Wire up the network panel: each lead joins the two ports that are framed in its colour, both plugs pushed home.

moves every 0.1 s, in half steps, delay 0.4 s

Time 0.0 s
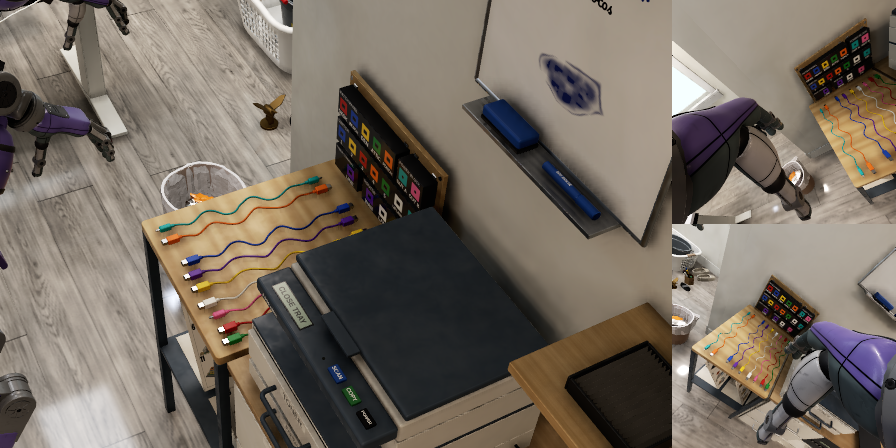C545 R400790578500600500585500553096t515488623i521606624m504606625r487607622e361796518 L396792670500600500415500447096t515512623i521394624m504394625r487393622e331795688

hold
Lm500502500
Li498500500m500519499r500511501
Li496500500m500544485r500542494
Li495500500m502554462r502563467
Lm502539457r503549448
Li498500500m502516471r502521457
Lr501502478
Lm500501494r500499492
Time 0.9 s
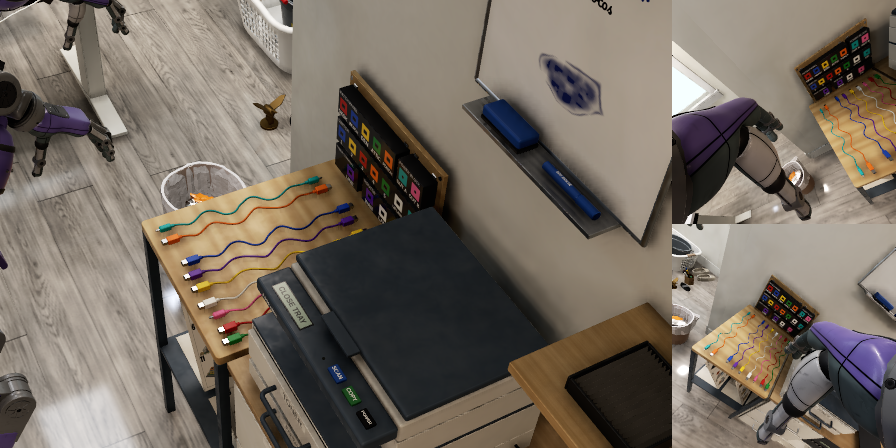C545 R400790578500600500585500553096t515488623i521606624m504606625r487607622e361796518 L396792670500600500415500447091t515512623i519395624m504418622r487412622e331795688

Lm500500495
R500496500 L500496500
R497484499e496484497 L497482499e498484496
R496468497e494468497 L496468497e495470496
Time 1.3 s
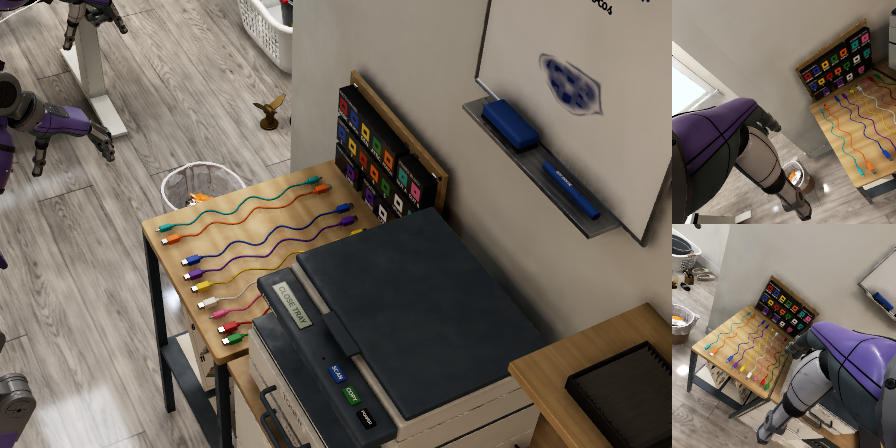C545 R400790578500600500585500552096t515488623i521606624m504606625r487607622e361796518 L396792670500600500415500447071t515512623i515395624m506457579r490460568e331795688

R496454497e492454498 L496454497e495458491
R499446498e490448503 L499446498e498454483
R500446500e491446505 L500442500502500499500e497452481
R500452500e492452502 L500452500e498458488
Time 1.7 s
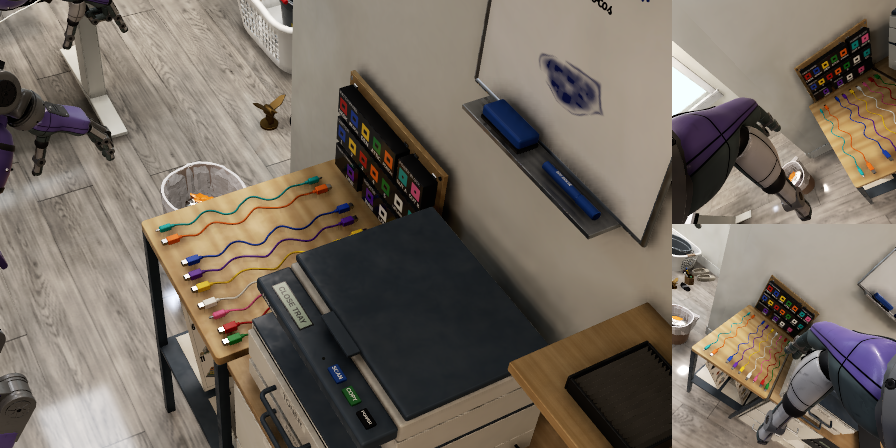C545 R400788578500600500585500553096t515488623i521606624m504606625r487607622e360793518 L396789670500600500415500447072t515512623i515394624m506456574r490460566e331792687

R501458502e495458498 L500458500e498462492
R501460502502500499500e495458498 L502460499e499462494
R500458500e495458498 L502458499e498460492
R500456500e494454501 L501456502e498458492
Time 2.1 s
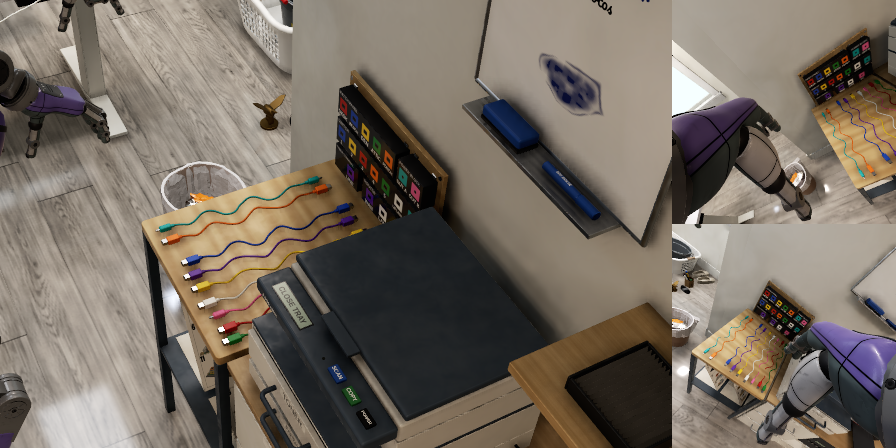C545 R400777577500600500585500552096t515488623i521606624m504606625r487607622e358782519 L396778670500600500415500447072t515512623i515394624m506456574r490460566e330782684

R500456500e494454501 L501458502e499460494
R501458502e496456502 L501460502e501462493
R504460503e496456502 L503460501e501462493
R503472501498500501500e497462495 L503472501498500501500e500470504
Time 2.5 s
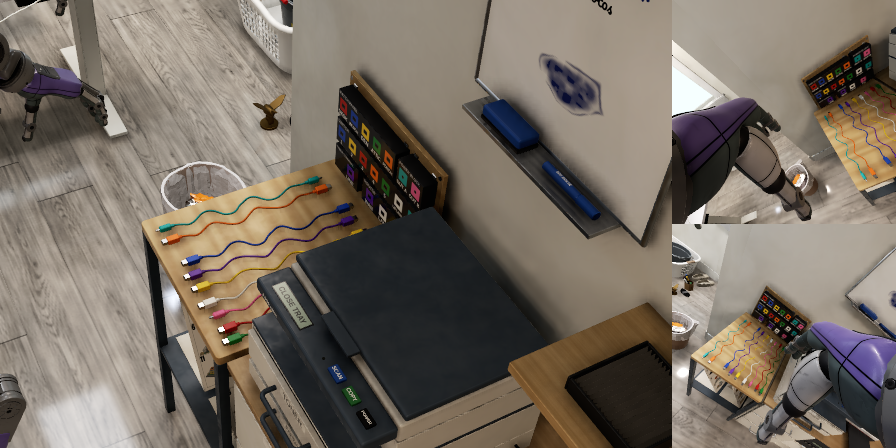C545 R400769577500600501585499552096t515488623i521606624m504606625r487607622e357776519 L396770669500600501415500447072t515512623i515394624m506456574r490460566e330776683

R503488501 L504490503
hold
hold
hold
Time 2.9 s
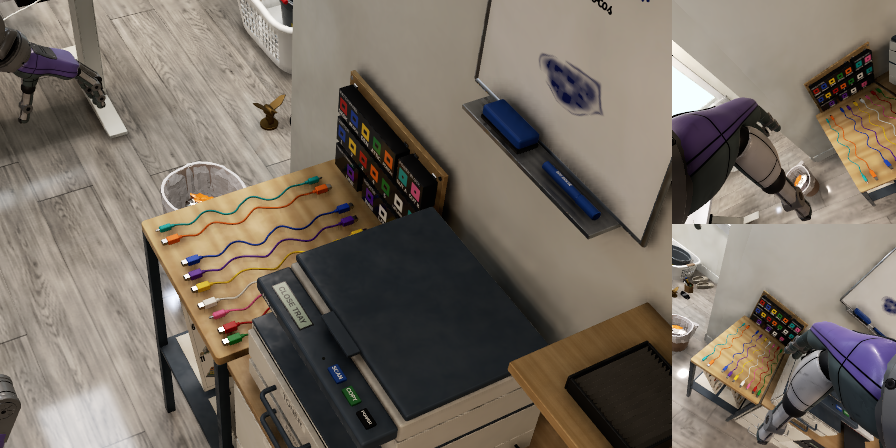C545 R400759578500600501585499552096t515488623i521606624m504606625r487607622e356764519 L396761670500600500415500447072t515512623i515394624m506456574r490460566e330766681

hold
hold
B501499500
B504495499
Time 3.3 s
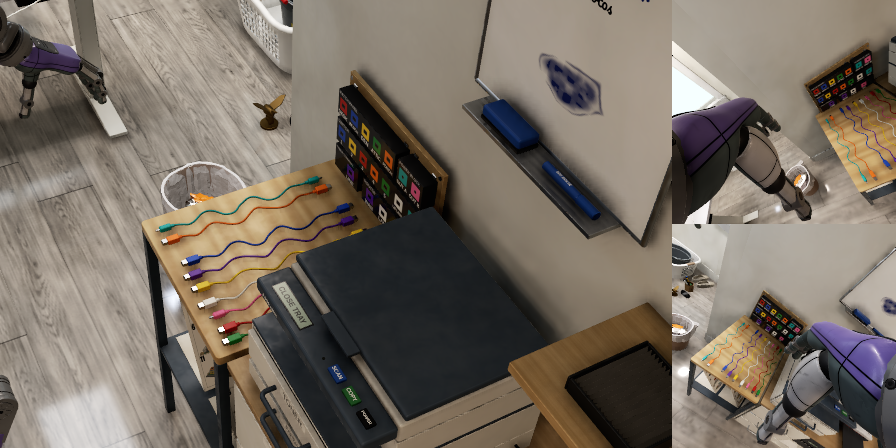C545 R400758578500600500585500552096t515488623i521606624m504606625r487607622e356763519 L397761670500600500415499447072t515512623i515394624m506456574r490460566e330766682

B508491497
B512487496
B515483495
B519479494
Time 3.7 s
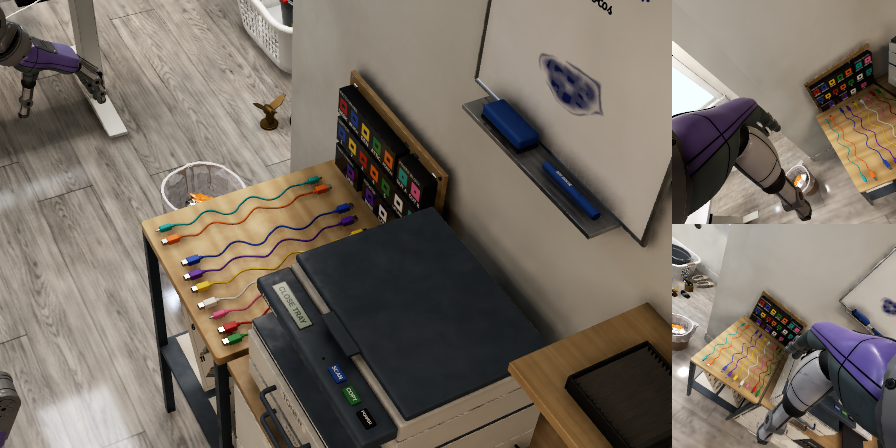C545 R400758578500600500585500552096t515488623i521606624m504606625r487607622e357763518 L397760670500600500415500447072t515512623i515394624m506456574r490460566e331766681

B522475492
B525471491
R506502499 B526469491
B529467490
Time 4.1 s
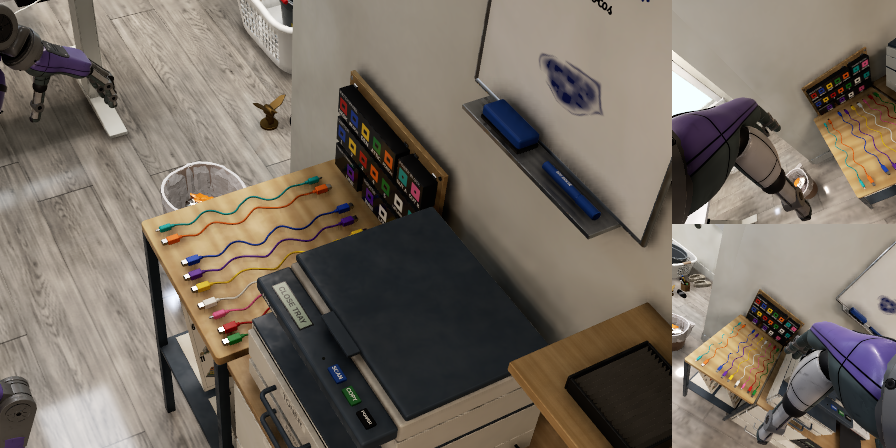C545 R406758575500600500586500552096t515488623i521606624m504606625r487607622e362763516 L404760667500600500414500448072t515512623i515394624m506456574r490460566e337766679

B531465489
B533462488
B534461489
B534460489
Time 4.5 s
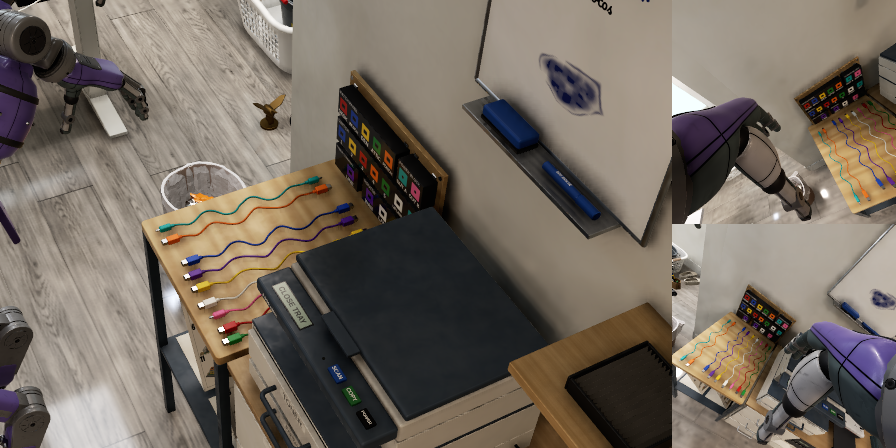C545 R423758566500600500587500549096t515488623i521606624m504606625r487607622e378763508 L422760658500600500413500451072t515512623i515394624m506456574r490460566e359766672

B535459488
B534460488
B534461488
B534462488
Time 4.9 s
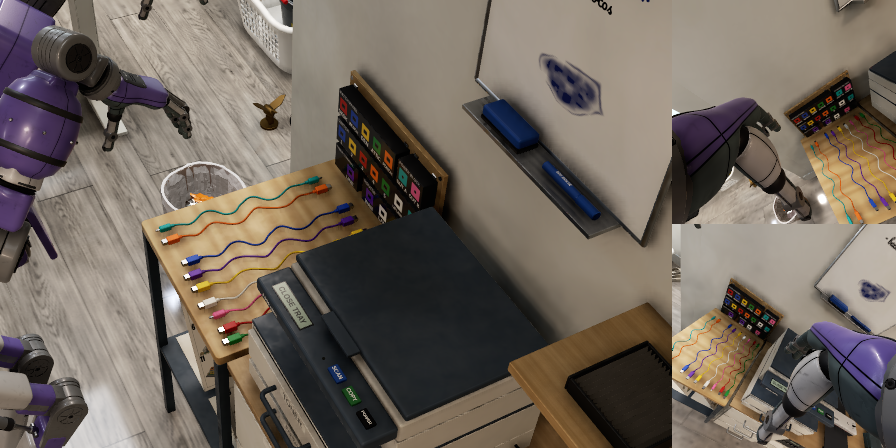C545 R439758557500600500588500547096t515488623i521606624m504606625r487607622e391763501 L442760649500600500412500453072t515512623i515394624m506456574r490460566e376766665

B533462488
B532464489
B530466490
B528468491
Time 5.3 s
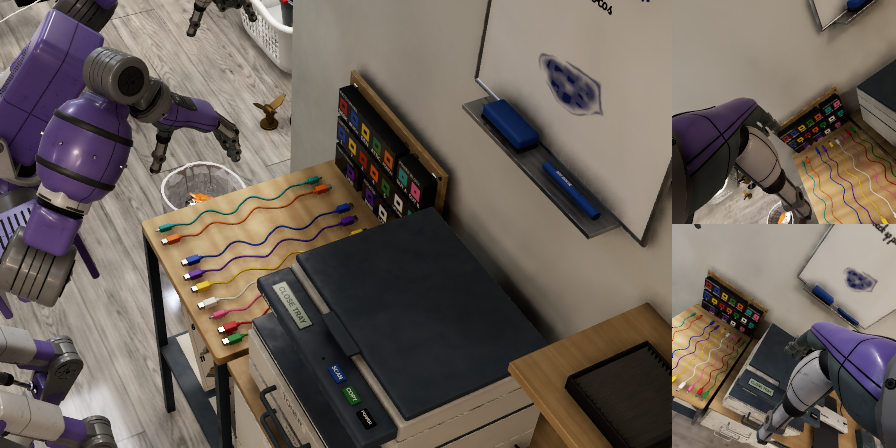C545 R459758545500600500590500544096t515488623i521606624m504606625r487607622e409763490 L464760637500600500410500456072t515512623i515394624m506456574r490460566e399766655

B525471491
B522475492
B519478493
B516482495
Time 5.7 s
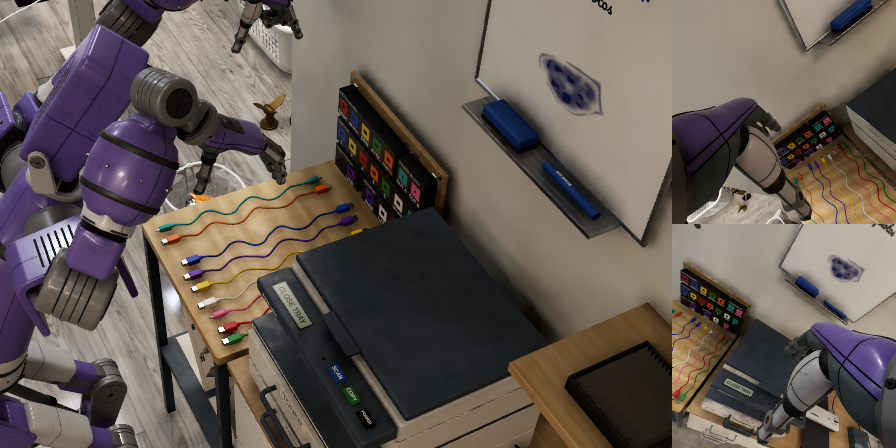C545 R476758533500600500591500541096t515488623i521606624m504606625r487607622e424763481 L485760625500600500409500459072t515512623i515394624m506456574r490460566e420766646

B512486496
B509490497
B505494498
hold
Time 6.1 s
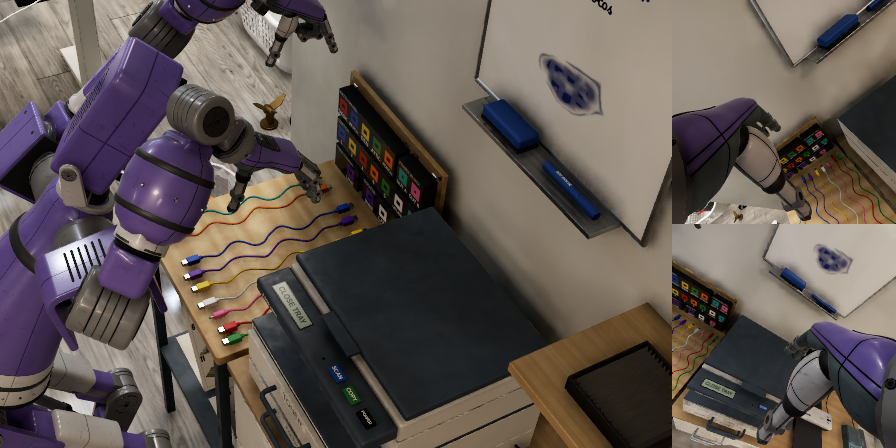C545 R489758525500600500592500538096t515488623i521606624m504606625r487607622e435763473 L499760616500600500408500461072t515512623i515394624m506456574r490460566e435766638

hold
hold
hold
hold
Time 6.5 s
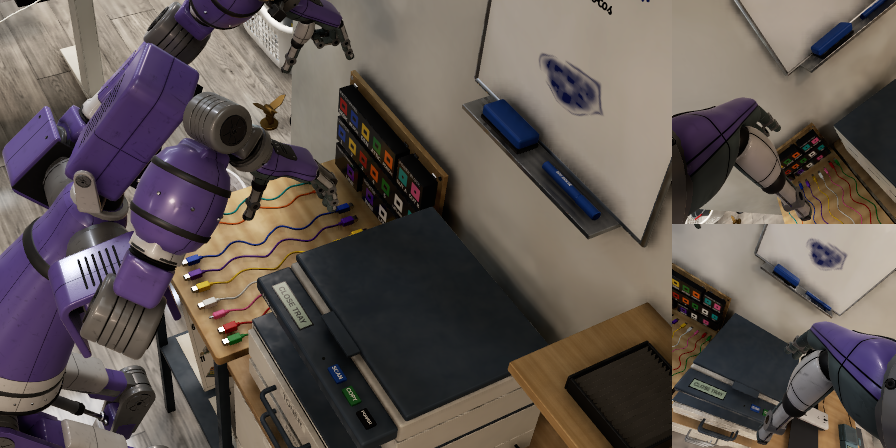C545 R494758521500600500593500538096t515488623i521606624m504606625r487607622e440763470 L505760613500600500407500462072t515512623i515394624m506456574r490460566e441766635

hold
hold
R501502497 L503526505503506501500t500498500i500501500e498510526
R503506494 L508556511505512502500t500493502i500507502e502526551
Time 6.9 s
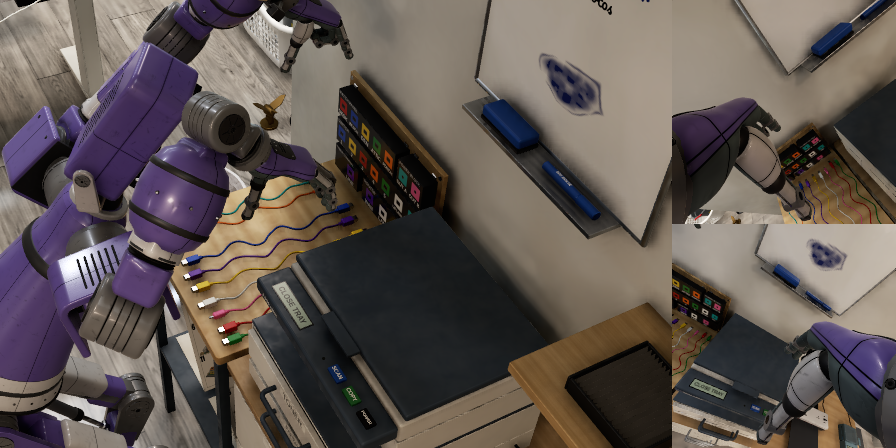C545 R493758521500600500593500538096t515488623i521606624m504606625r487607622e440763470 L505760613500600500407500462072t515512623i515394624m506456574r490460566e441766635

R506512490 L515584519511520503500t500488501i500512501e508548566
R509518486 L518602522514528504500t500485501i500515501e513562570
R511524478 L521616523518534504500i500512500e511572571
R513528473 L519618524520540503500t500490500i500512500e506574567
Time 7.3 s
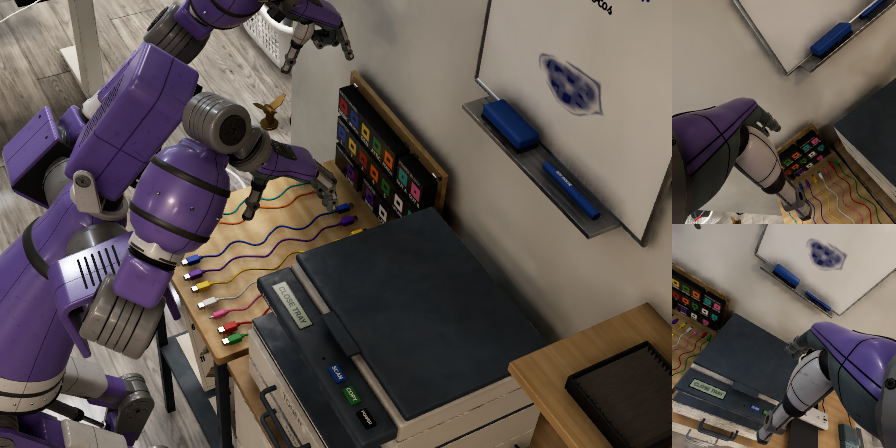C545 R493759520500600500593500538096t515488623i521606624m504606625r487607622e440764470 L505764613499600501406500465069t515511623i515396624m506456574r490460566e441768640

R514532467 L519622524522544504500t500489500i500512500e502578563
R516536466 L518624525523546501500t500489500i500512500e497576558
R519538463 L518624525526548498500t500490500i500512500
R520540460 L518620525525550496500t500491500i500505500
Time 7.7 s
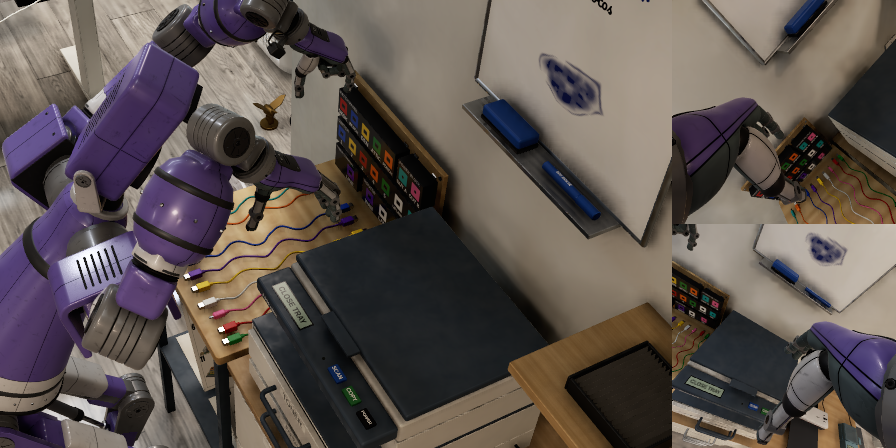C545 R495762518500600500593500538096t515488623i521606624m504606625r487607622e441767467 L508782618499599511402501481047t515496625i515412625m506456574r490460566e443778651

R520544457 L516624526526552493500t500491500i500505500
R520546457 L516626526525552491500t500496499i500508499
R520546457 L514624526524550490500t502482494i503524493m500500498r500500498
R520546457 L514620526522550486500t500497499i500503499m500499500r500501500
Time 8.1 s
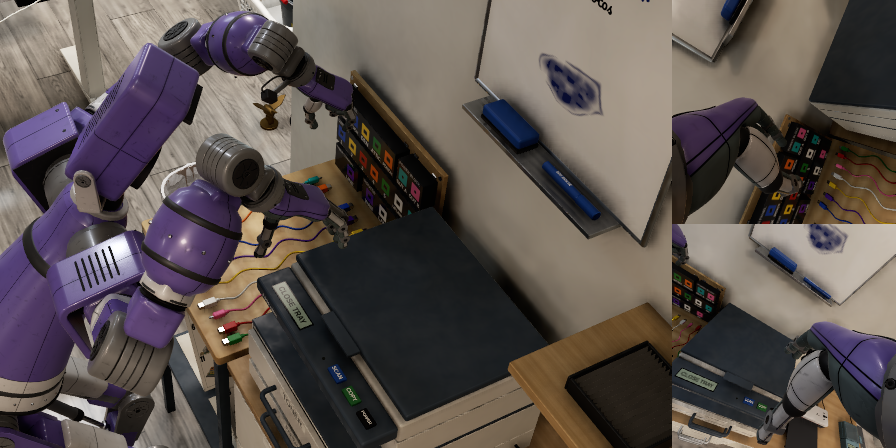C545 R498769511500600500593500538096t515488623i521606624m504606625r487607622e443774461 L513807623504596528401500514027t515483625i515427626m506457574r490460566e442794664

R521546455 L515624528521550484500t501486497i501509497m500500499r500500499
R522546456 L515624528518546483500t499507503i498487504m500500501r500500501
R521544459 L515624528516544483500t499507502
R521544459 L516626530514542484500e453558518
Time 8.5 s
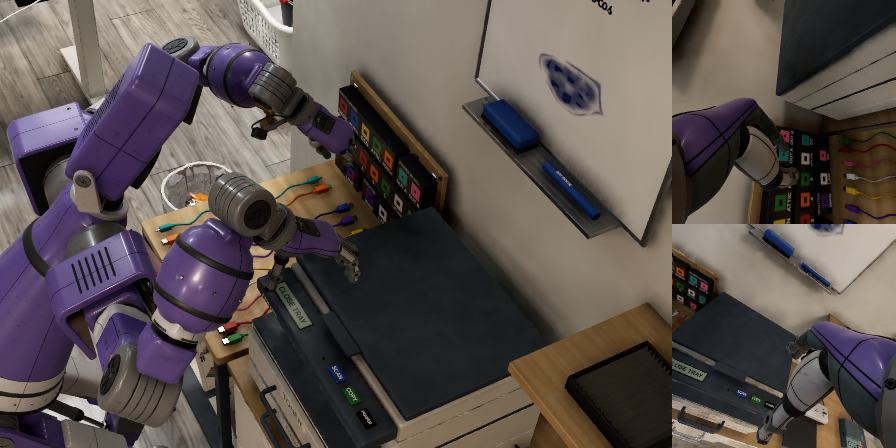C545 R503780501500600500593500538096t515488623i521606624m504606625r487607622e447788454 L517836630526588541415500553002t516468622i517445622m506457573r490460565e434816676

R518540461 L516624530510536485500i499497500e463548511
R517538464 L518620529509530486500
R515534469 L518620529506520490500
R514530472 L519616526502510495500
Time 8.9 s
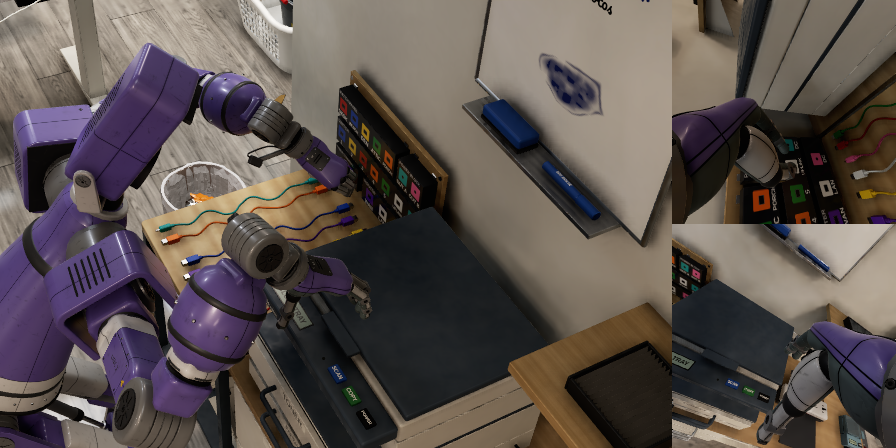C545 R507788493500600500593500538096t515488623i521606624m504606625r487607622e451797452 L520859635546579540435500576010t515471624i516435625m506456574r490460566e426828680

R512524476 L518598520
R509520479 L516584517
R506514486 L514566513
R502510492 L515554510
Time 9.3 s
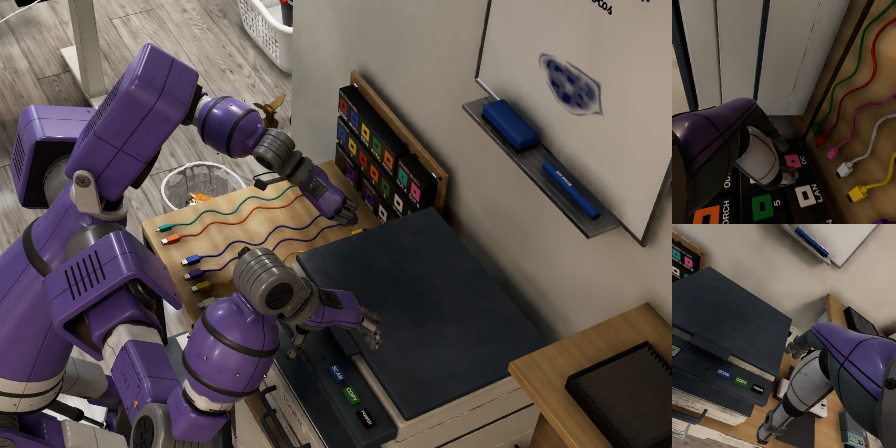C545 R511797485500600500593500538096t515488623i521606624m504606625r487607622e457811452 L525887642562571533453499588015t515474624i515432625m506456574r490460566e421840680

R503504496 L510530506
L504510503
hold
hold
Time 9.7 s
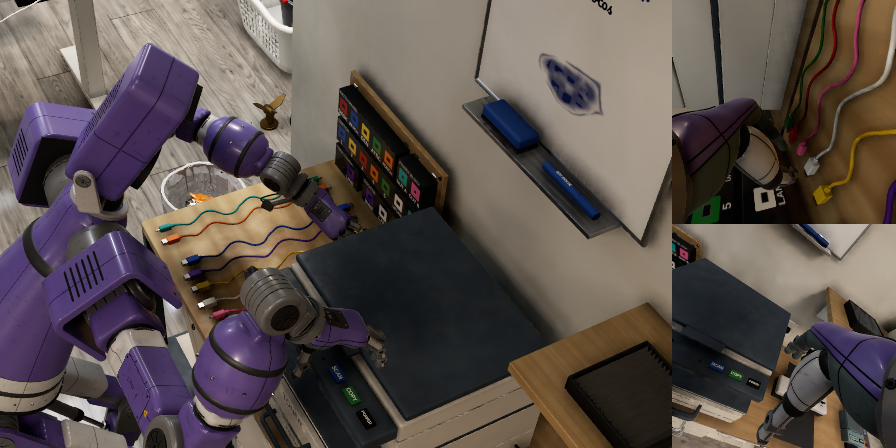C545 R513801481500600500593500538096t515488623i521606624m504606625r487607622e459816452 L528903645562571533454500589015t515474624i515432625m506456574r490460566e424846677

L509510504
L520518508
L520522508
L513520507
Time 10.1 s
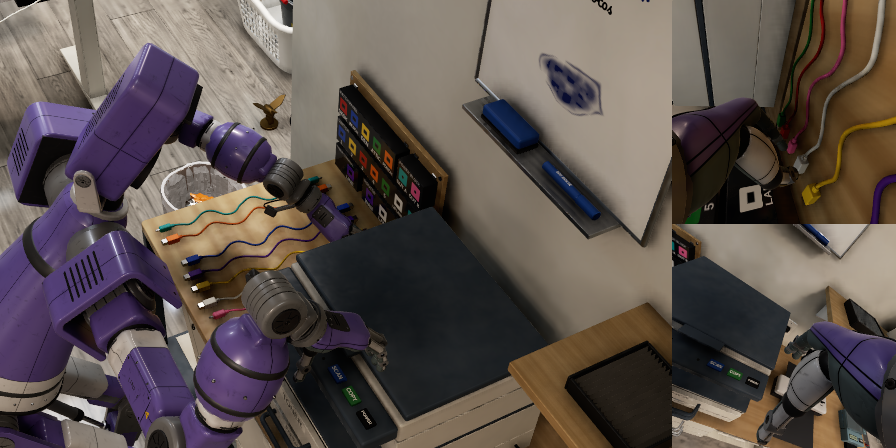C545 R513801481500600500593500538096t515488623i521606624m504606625r487607622e459816452 L529906645562571532454500589015t515474624i515432625m506456574r490460566e424847677

L506520503
L505518504
hold
hold
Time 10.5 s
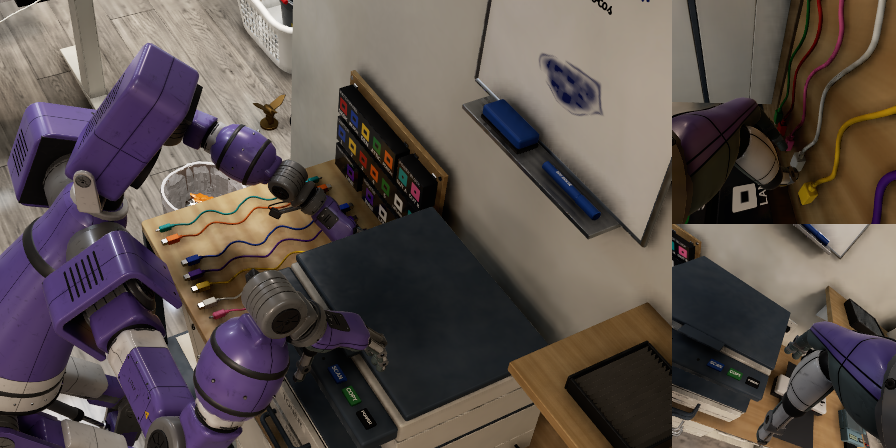C545 R513801481500600500593500538096t515488623i521606624m504606625r487607622e459816452 L532910647562571533454500589015t515474624i515432625m506456574r490460566e428847674

hold
L500500500t500494500i500505500
hold
Lt500495500i501506500
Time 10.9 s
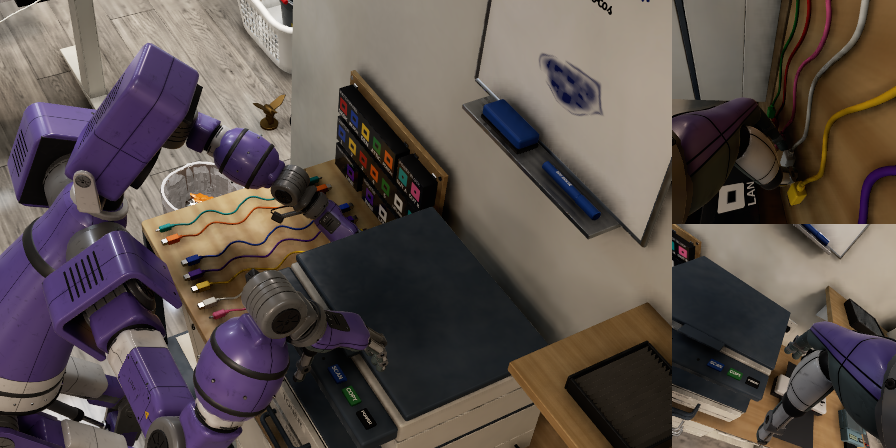C545 R513801481500600500593500538096t515488623i521606624m504606625r487607622e459816452 L533913647562571533453500589015t515474624i515432625m506456574r490460566e429847674

Lt500496500i501506500
Lt500496500i501506500
Lt500500499i500502500
Lt501489496i502512495m500500499r500500499
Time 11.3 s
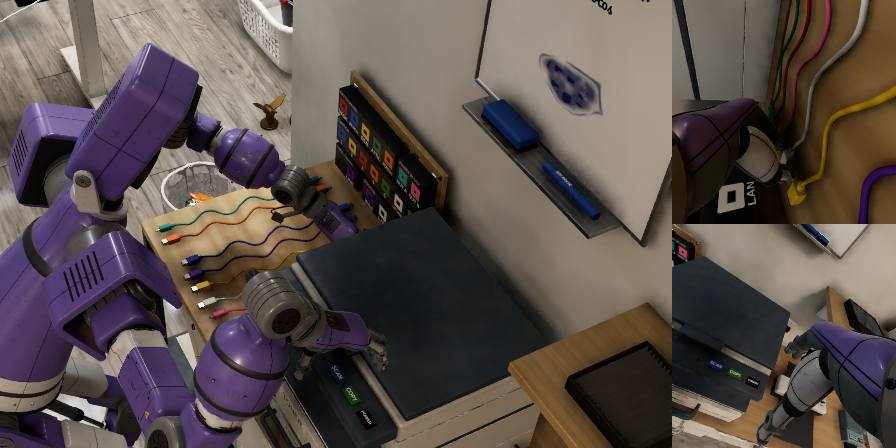C545 R513801481500600500593500538096t515488623i521606624m504606625r487607622e459816452 L533913647562571533453500589007t515469624i515437626m506456574r490460566e429847674

Lt502477491i504522490m500500497r500500497
Lt503470487i505528486
Lm500500497r500500497
Lt506472488m500500497r500500497
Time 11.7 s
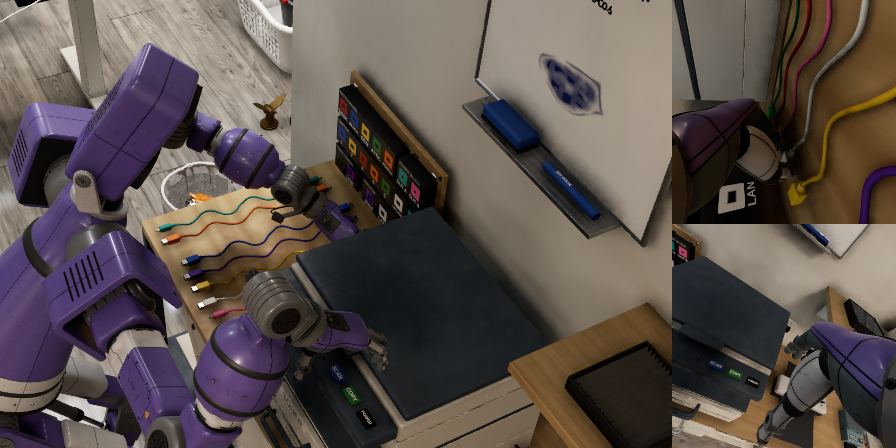C545 R513801481500600500593500538096t515488623i521606624m504606625r487607622e459816452 L533912647562571533454500589005t515468624i516440626m506456574r490460566e429847674

Lt507472488m500500497
Lm500500497r500500497
hold
Lm500500497r500499497
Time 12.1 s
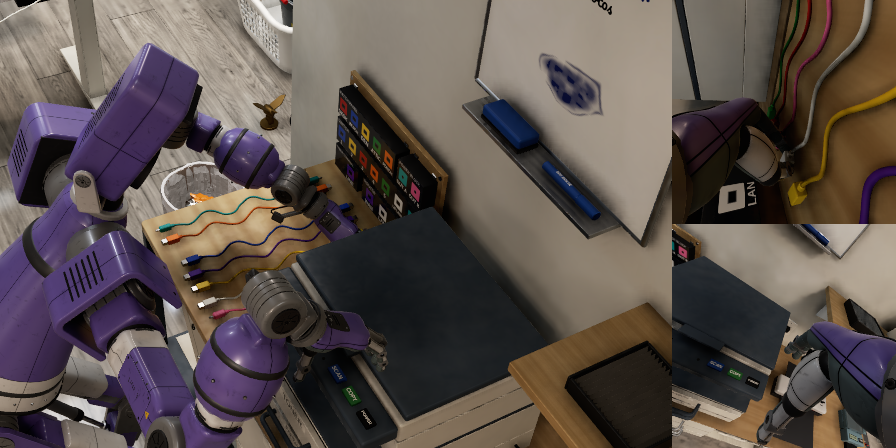C545 R513801481500600500593500538096t515488623i521606624m504606625r487607622e459816452 L533912647562571533454500589002t513466623i517442625m506456570r490460562e429847674

L496488497
L489468497t507471488m500500497r500499498
L487444500
L488426507e482462526
L494426510m500499499r500498499e489454522
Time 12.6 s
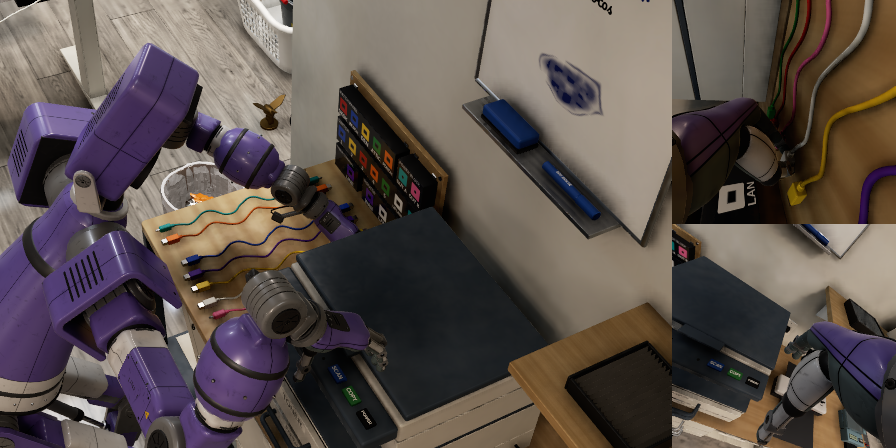C545 R513801481500600500593500538096t515488623i521606624m504606625r487607622e459816452 L533912647562571533454500589002t513466624i517442625m506456566r490459558e428847674

L501440511
L512462514
L525486516
L524502515
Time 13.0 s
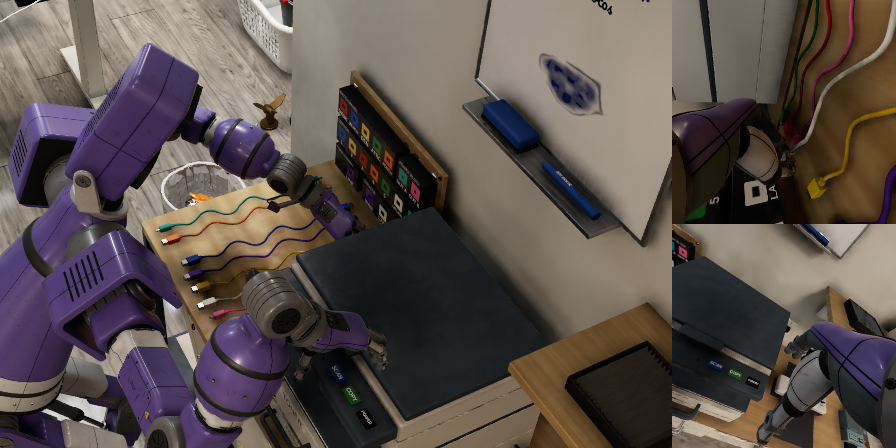C545 R513801481500600500593500538096t515488623i521606624m504606625r487607622e459816452 L531900648562571533453500589002t515466624i517442625m506456564r490458556e425841678

L515502508
hold
hold
hold
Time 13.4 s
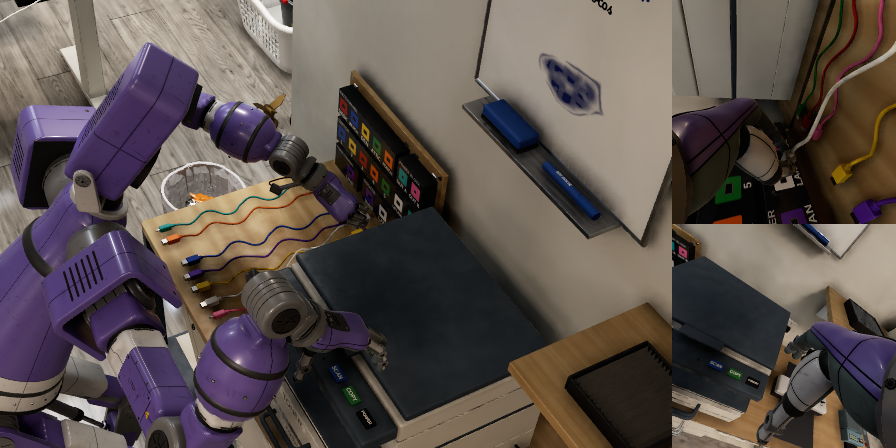C545 R513801481500600500593500538096t515488623i521606624m504606625r487607622e459816452 L533894650562571533453500589003t515466624i517442625m506455563r490457555e426837679

hold
L505504504
L511504508
L511504508
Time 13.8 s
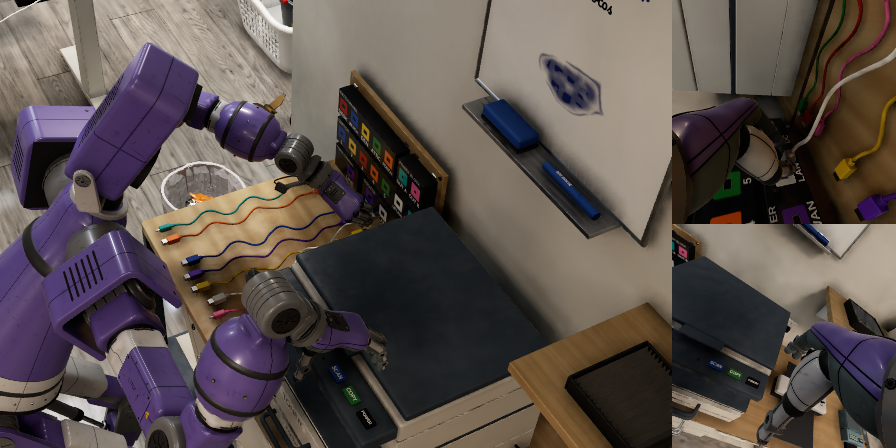C545 R513801481500600500593500538096t515488623i521606624m504606625r487607622e459816452 L535894651562571533454500589003t515466624i517442625m506455563r490457555e427837678

L510502506
L510500506t506471487
L509500504
hold
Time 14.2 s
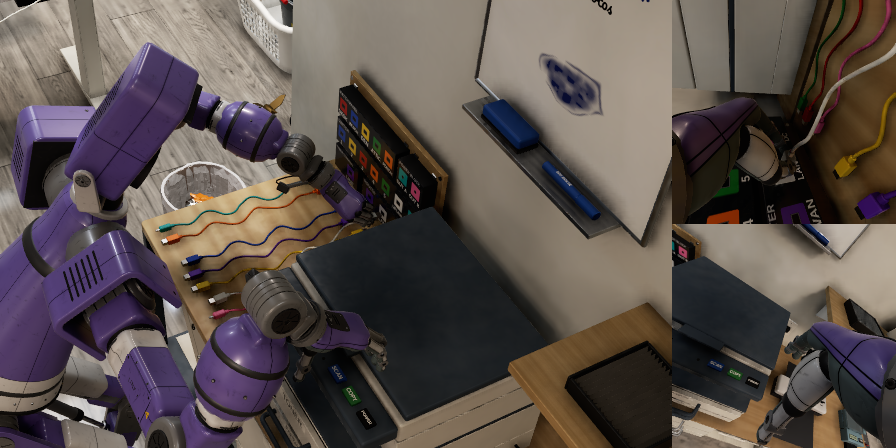C545 R513801481500600500593500538096t515488623i521606624m504606625r487607622e459816452 L536894652562571532454500589003t515466624i517442625m506455563r490457555e428837677

hold
L501500502
hold
hold
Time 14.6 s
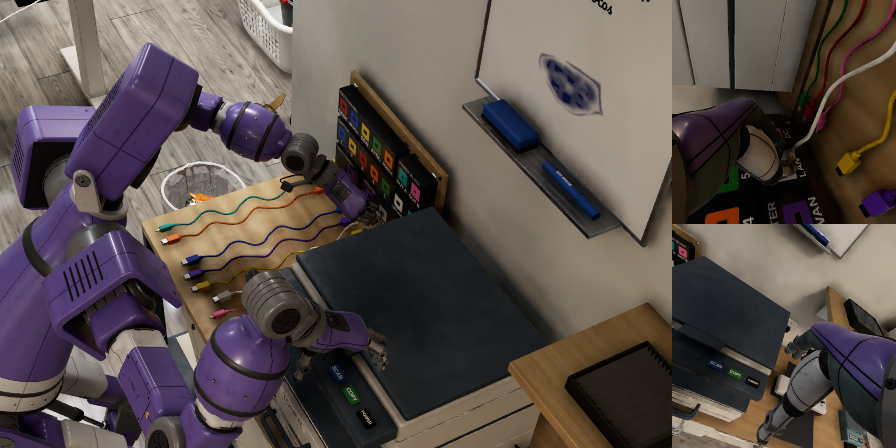C545 R513801481500600500593500538096t515488623i521606624m504606625r487607622e459816452 L538895653562571532454500589003t517466624i517442625m506455563r490457555e430837676

hold
hold
hold
hold
hold
